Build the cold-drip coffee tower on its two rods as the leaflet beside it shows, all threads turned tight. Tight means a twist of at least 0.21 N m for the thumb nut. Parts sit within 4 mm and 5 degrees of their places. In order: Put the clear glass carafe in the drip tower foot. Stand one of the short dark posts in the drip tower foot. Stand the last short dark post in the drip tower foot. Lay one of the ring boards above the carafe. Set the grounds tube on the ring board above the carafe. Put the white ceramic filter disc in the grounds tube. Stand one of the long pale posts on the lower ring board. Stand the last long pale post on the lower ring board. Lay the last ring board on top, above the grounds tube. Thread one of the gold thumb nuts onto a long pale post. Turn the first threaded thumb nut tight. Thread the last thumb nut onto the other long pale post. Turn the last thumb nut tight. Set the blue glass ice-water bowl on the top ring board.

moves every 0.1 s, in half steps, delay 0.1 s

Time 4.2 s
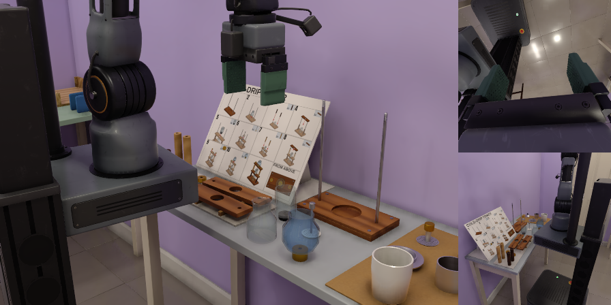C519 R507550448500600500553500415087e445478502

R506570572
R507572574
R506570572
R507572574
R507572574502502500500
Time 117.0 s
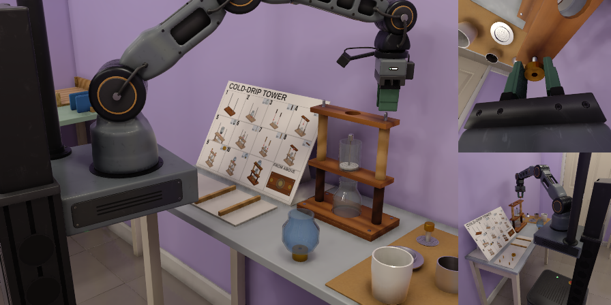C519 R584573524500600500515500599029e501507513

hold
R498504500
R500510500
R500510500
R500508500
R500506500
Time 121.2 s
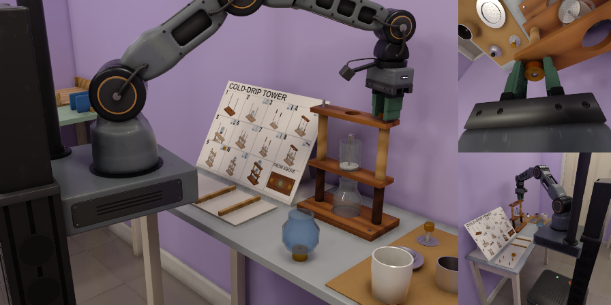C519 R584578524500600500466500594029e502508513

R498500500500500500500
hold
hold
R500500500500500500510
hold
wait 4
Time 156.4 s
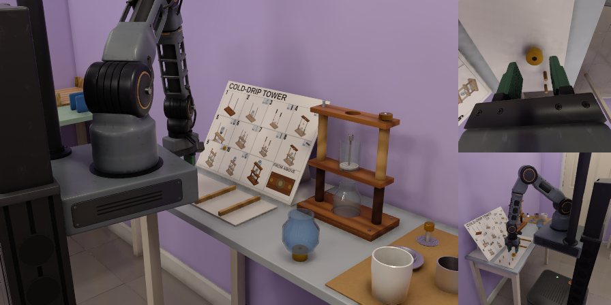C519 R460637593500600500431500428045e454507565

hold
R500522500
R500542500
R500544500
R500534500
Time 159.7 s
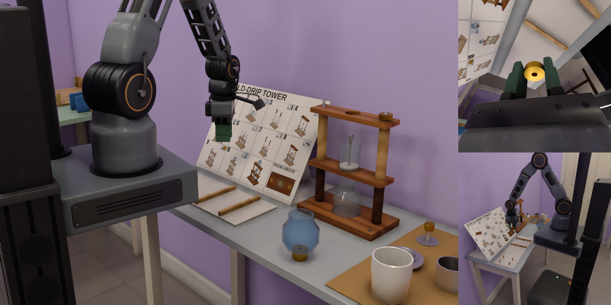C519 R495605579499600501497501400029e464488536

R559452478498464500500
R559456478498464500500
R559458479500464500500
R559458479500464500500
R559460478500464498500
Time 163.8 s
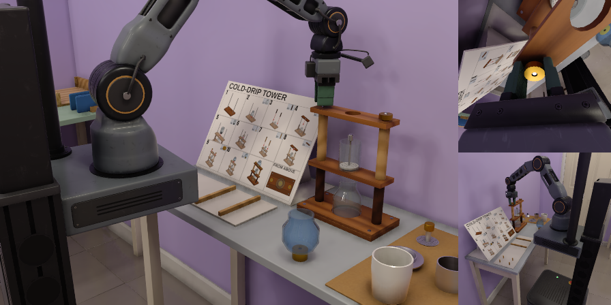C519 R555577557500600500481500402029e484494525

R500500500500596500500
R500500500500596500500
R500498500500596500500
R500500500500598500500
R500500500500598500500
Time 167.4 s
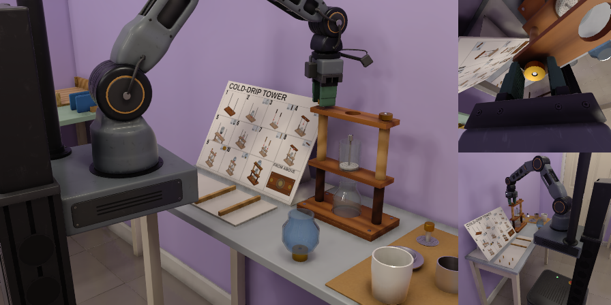C519 R555578557500600500539500408038e484494525

R500500500500396500500
R500500500500398500500
R500500500500398500500
R502500500500398500500
R502500500500396500500
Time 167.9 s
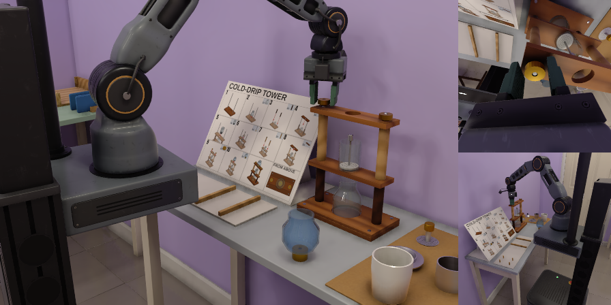C519 R555578557500600500598500483038e484494525

R500500500500396500500
R500500500500398498500
R500500500500398498500
R500500500500398500500
R500500500500398500500
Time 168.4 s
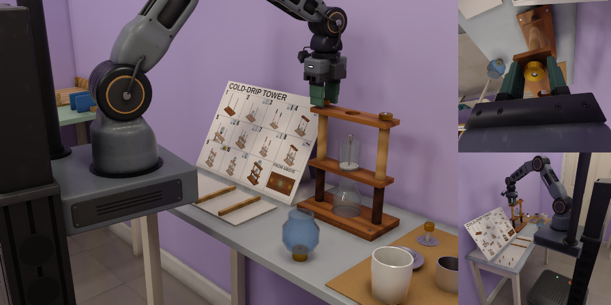C519 R555578557500600500561500579038e484494525

R500500500500396500500
R500498500500402500500
R500498502500440500500
hold
hold
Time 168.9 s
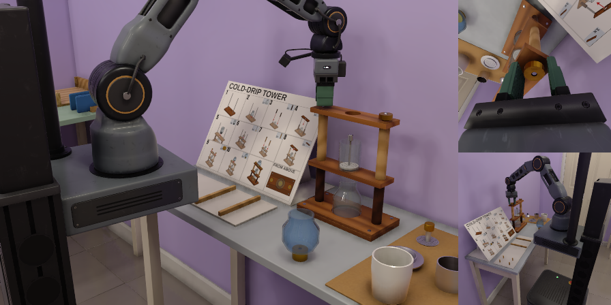C519 R555577557501600500509500600038e484494525

R500502500500500500462
hold
hold
hold
hold
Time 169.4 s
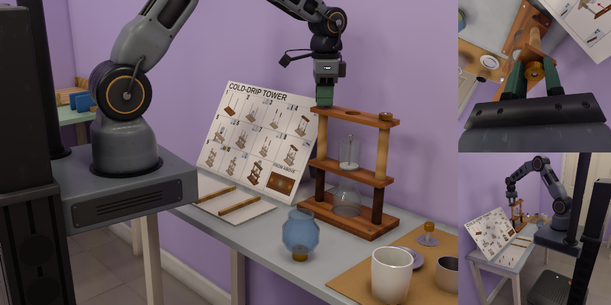C519 R555578557501600500509500600029e484494525

hold
R500498500500508500500
R500498500500544500500
R500500500502582500500
R500500500500600500500
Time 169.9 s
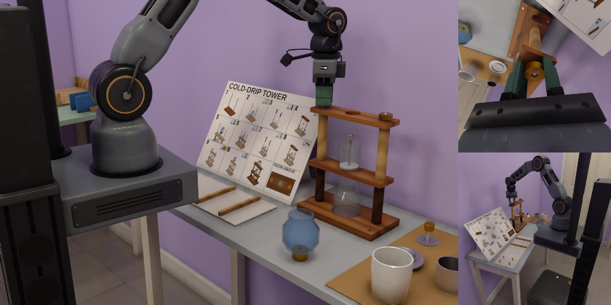C519 R555578557501600500541500591028e484494525

R500500500500604500500
R500500500500604500500
R500498500500602500500
R500498500500604500500
R500500500500604500500
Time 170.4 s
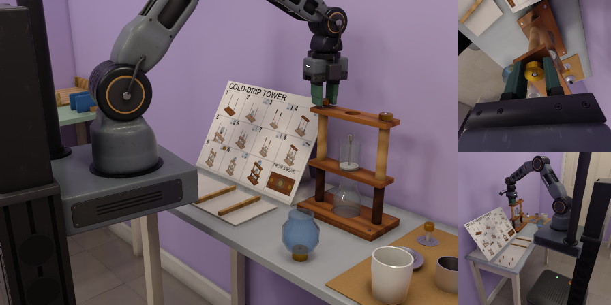C519 R555578557500600499599500516028e484494525

R500500500500604500500
R500500500500602500500
R500500500500604500500
R498500500500602500500
R498500500500604500500
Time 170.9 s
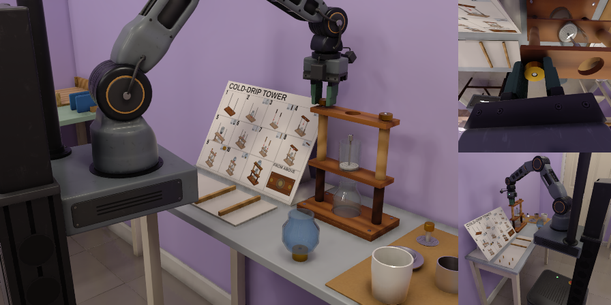C519 R555578557500600500567500426028e484494525

R498500500500602500500
R498500500500602500500
R498498500500604500500
R498498500500602500500
R498500500500604500500
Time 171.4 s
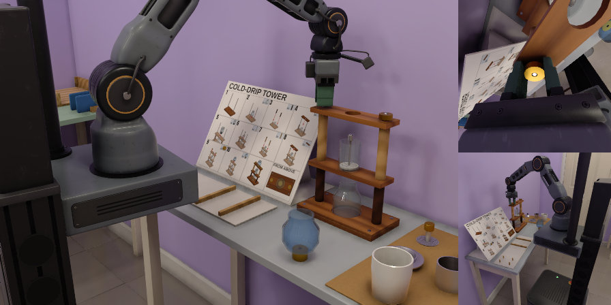C519 R555578557500600500475500403028e484494525

R498500500500604500500
R498500500500602500500
R500500500500602500500
R500500500500602500500
R500500500500602500500
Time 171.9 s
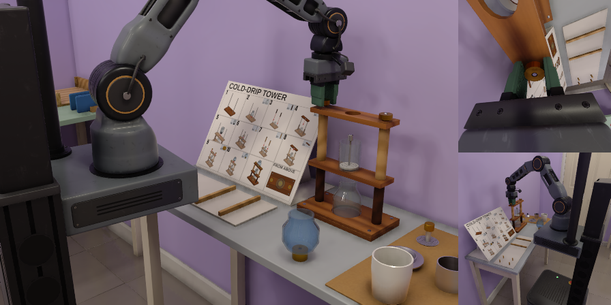C519 R555578557500600500405500468028e484494525

R500498502500602500500
R500498502500602500500
R500498502500602500500
R500498500500604500500
R500500500500598500500
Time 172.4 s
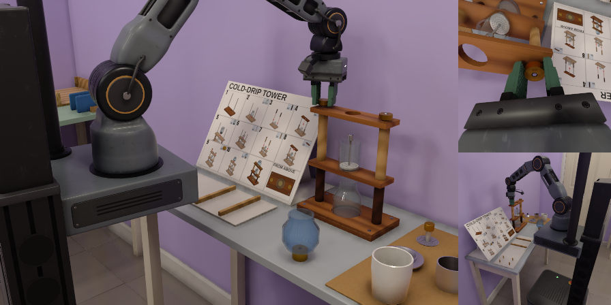C519 R555578557501600500427501569028e484494525

R500498500500558500500
R500498502500520500500
hold
hold
R500498502502500500510
hold
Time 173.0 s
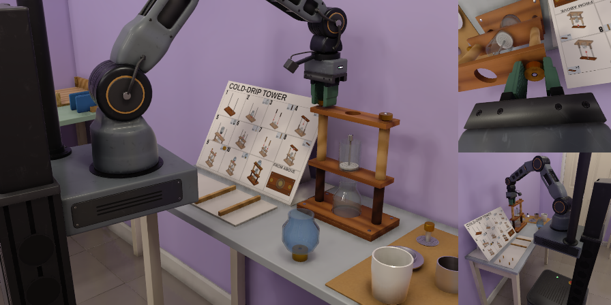C519 R555578557501600500440500580028e484494525

hold
hold
hold
hold
R500502498500476502500
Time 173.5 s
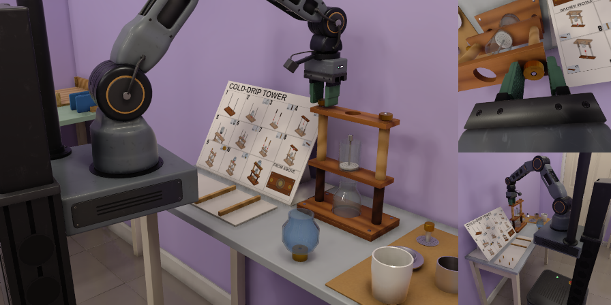C519 R555578557501600501440500580038e484494525

R500502498500434500500
R500500500500406500500
R498498500500398500500
R498500500500396500500
R500500500500396500500
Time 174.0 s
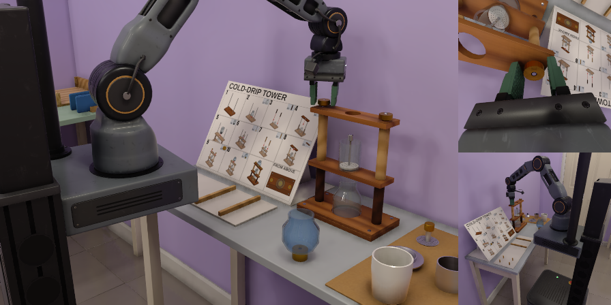C519 R555578557500600501400500501038e484494525

R500500500500396500500
R500500500500398500500
R500500498500398500500
R500500500500398500500
R500500500500396500500
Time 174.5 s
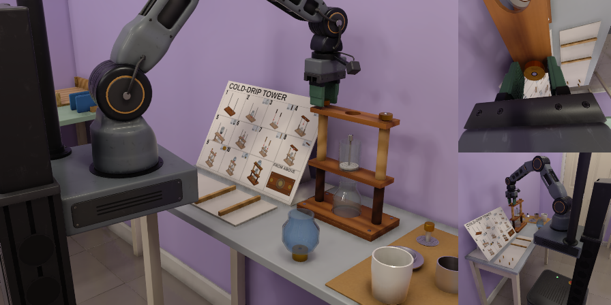C519 R555578557500600500436500423038e484494525

R500500500500396500500
R500500498500396500500
R500500498502398500500
R500500500502398500500
R500500500500398500500
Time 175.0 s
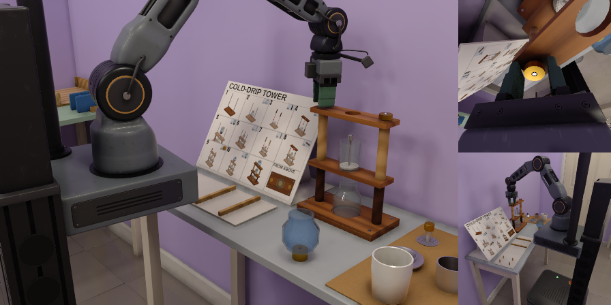C519 R555578557500600501530501405038e484494525

R500500500500398500500
R500500500500398500500
R502500500500398498500
R502500500500396498500
R500500500500396500500
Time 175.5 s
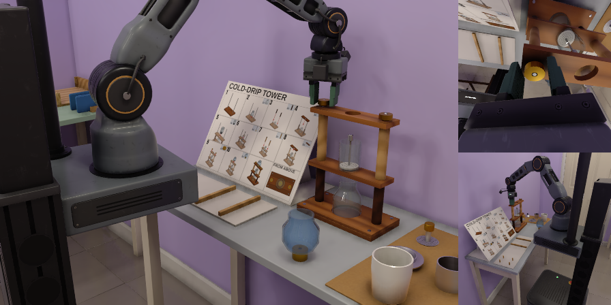C519 R555578557500600500596500473038e484494525

R500500500500396500500
R500500500500398500500
R500500500500396500500
R500500500500398500500
R500500500500398500500
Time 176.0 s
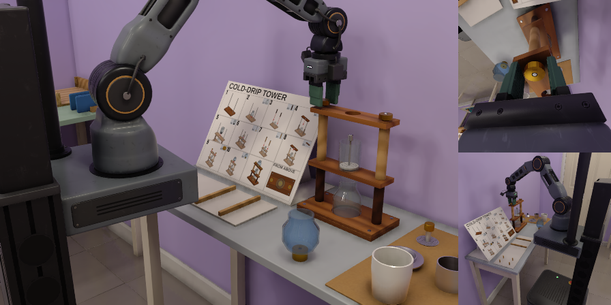C519 R555578557500600500575500566038e484494525

R500500500500398500500
R500500502500398500500
R500500502500422500500
R500500500500462500500
R500500498500490500500
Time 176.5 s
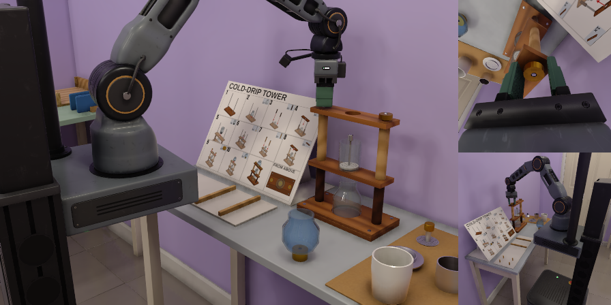C519 R555578557500600500510500600038e484494525

hold
R500498500500500500462
hold
hold
hold
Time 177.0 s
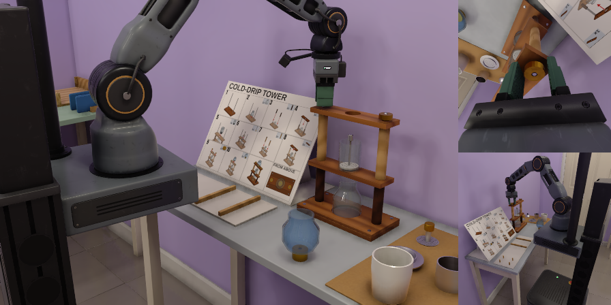C519 R555578557500600500509500600030e484494525

hold
hold
R500500500500524500500
R502502500500566500500
R500502500500594500500
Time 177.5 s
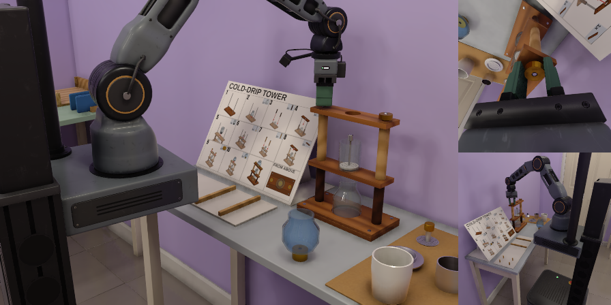C519 R555578557500600500532500595029e484494525

R500502500500604500500
R500502500500604500500
R500502500500602500500
R500502500500602500500
R500502500500604500500
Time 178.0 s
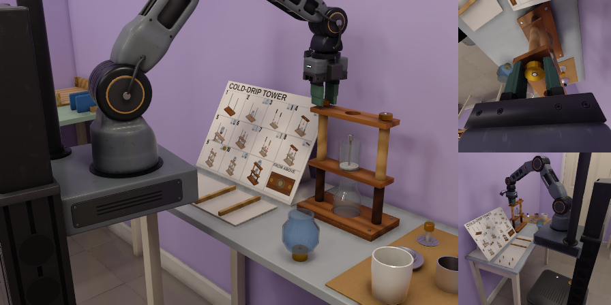C519 R555578557500600500599500515029e484494525

R500502498500602500500
R500502498500602500500
R500502498500604500500
R498502500500604500500
R498502500500604500500
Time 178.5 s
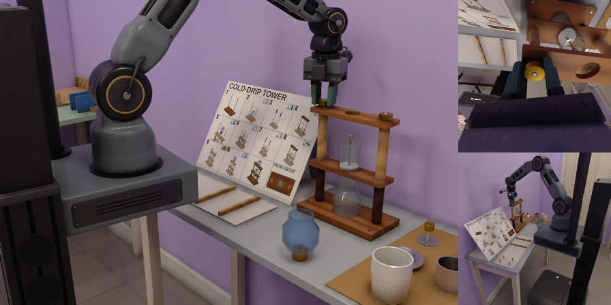C519 R555578557500600500574500433029e484494525

R498502500500602500500
R498502500500604502500
R498502500500602502500
R498502500500604500500
R498502500500602500500
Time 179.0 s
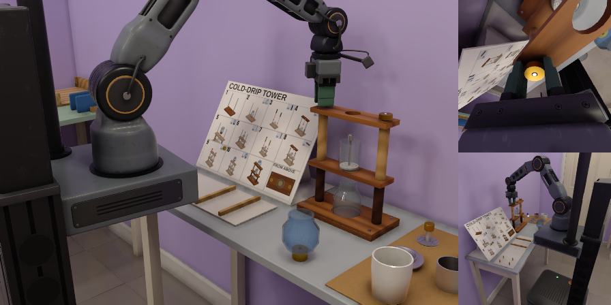C519 R555578557500600500484500401029e484494525

R498502500500602502500
R498502500500604502500
R498502500500604502500
R498502502500604500500
R498502502500602500500
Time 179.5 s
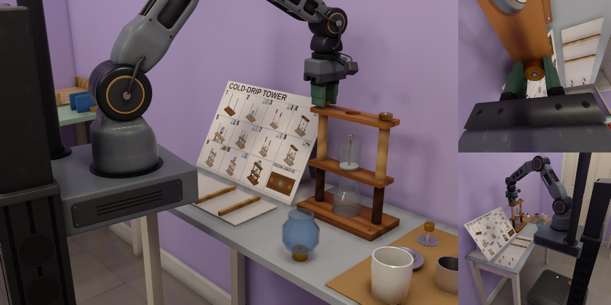C519 R555578557500600500405501468029e484494525

R500502502500602502500
R500502502500604502500
R500502502500604500500
R500502502500604500500
R500502502500604500500
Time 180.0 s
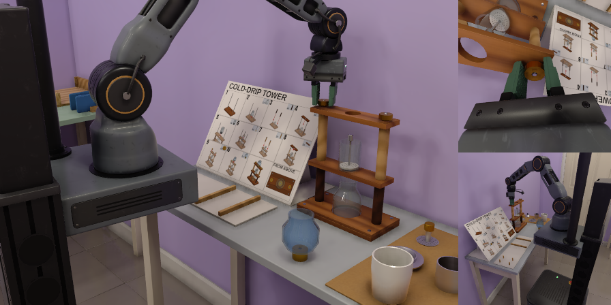C519 R555578557500600500416500554029e484494525

R500500502500578500500
R500500502500538500500
hold
hold
R500500502500500500510
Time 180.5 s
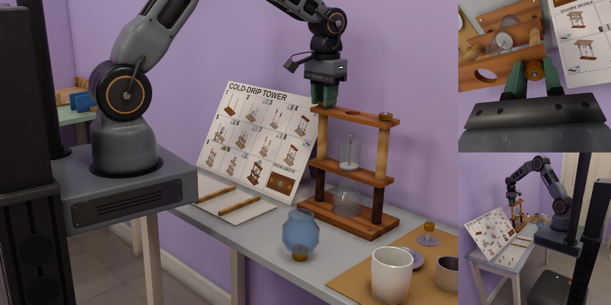C519 R555578557501600500440500580029e484494525

R500500502500500500509
hold
hold
R500500500500492500500
R500500500500454500500
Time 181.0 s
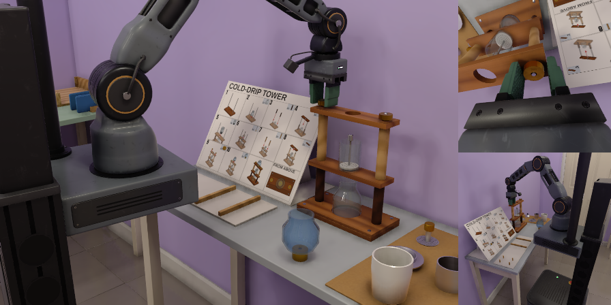C519 R555578557501600500439500579038e484494525

R500500500500416500500
R500500500500400500500
R500500500500398500500
R500500500500396500500
R500500498500396500500
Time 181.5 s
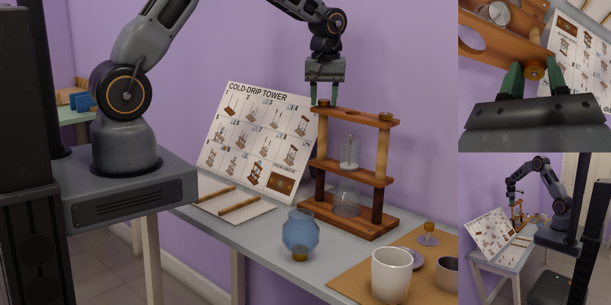C519 R555578557500600500400500500038e484494525

R498500498500398500500
R498500500500398500500
R500500500500396500500
R500500500500398500500
R500500500500396500500
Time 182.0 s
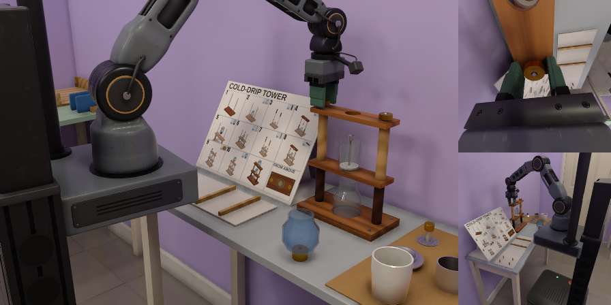C519 R554578557500600500445500417038e484494525

R500500500500396500500
R502500498500398500500
R502500498500398500500
R500500500500398500500
R500500500500398500500
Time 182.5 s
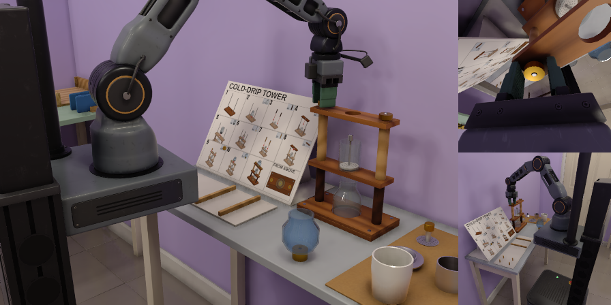C519 R555578557500600500540500408038e484494525

R500500500500398500500
R500500500500398500500
R500500500500398500500
R500500500500396500500
R502500500500398500500
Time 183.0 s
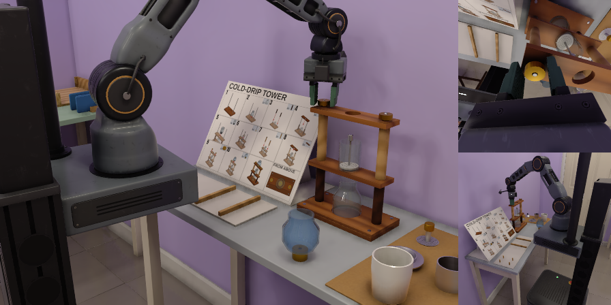C519 R555578557500600500599500483038e484494525

R502500500500398498500
R500500500500398498500
R500498500500396500500
R500500500500396500500
R500500500500396500500
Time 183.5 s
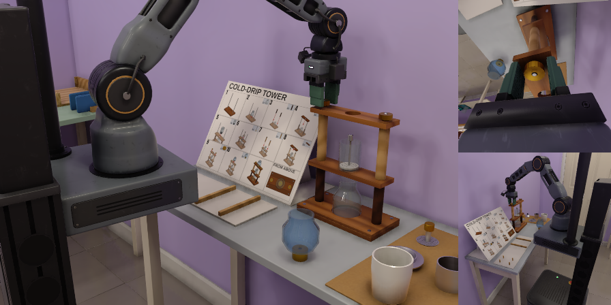C519 R555578557500600500568500573038e484494525

R500500500500398500500
R500500502500404500500
R500500500500440500500
R500500500500480500500
hold
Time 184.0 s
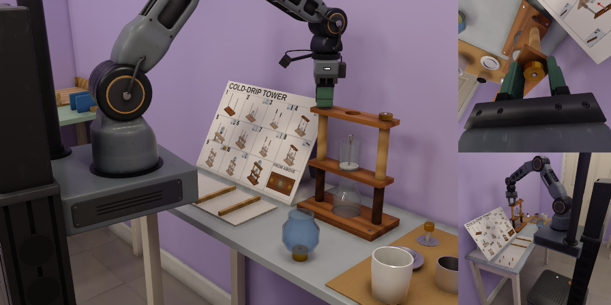C519 R555578557500600500509500600038e484494525

R500500500500500500462
hold
hold
hold
hold
hold
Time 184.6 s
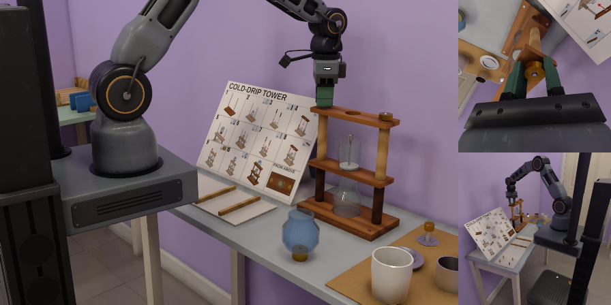C519 R555578557500600500509500600029e484494525

R500500500500508500500
R500500500500544500500
R500500500500584500500
R500500500500600500500
R500500500500602500500
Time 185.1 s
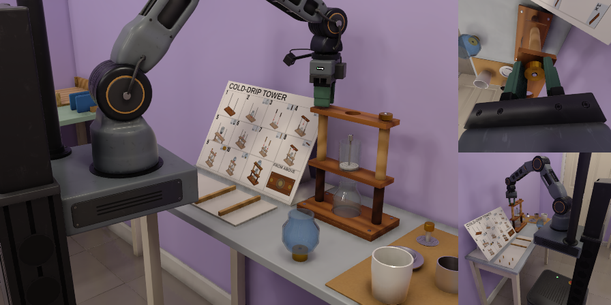C519 R555578557500600500566500576029e484494525

R500500500500604500500
R500500500500604500500
R500500500500602500500
R500500500500604500500
R500500500500604500500
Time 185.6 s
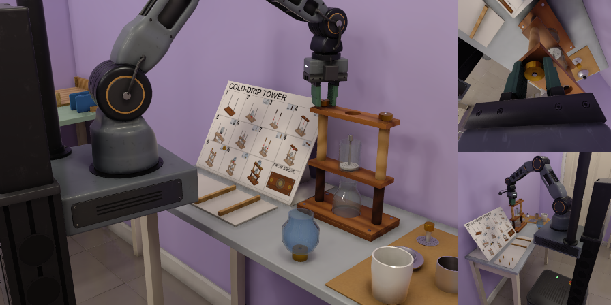C519 R555578557500600500600500495029e484494525

R500500500500602500500
R500500500500604500500
R498500500500602500500
R498500500500602500500
R498500500500602500500
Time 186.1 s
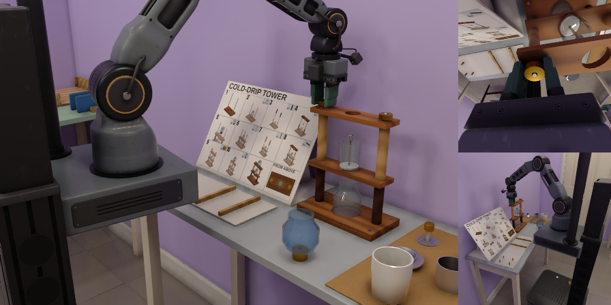C519 R555578557500600500551500414029e484494525

R498500500500604500500
R498500500500604500500
R498500500500602500500
R498500500500602500500
R498500500500602502500
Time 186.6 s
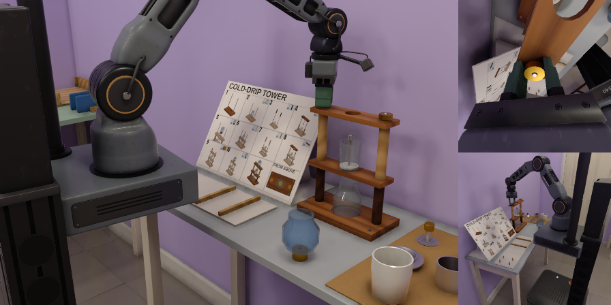C519 R555578557500600500456500410029e484494525

R498500500500604502500
R500500500500604500500
R500500500500604500500
R500500500500602500500
R500500502500604500500
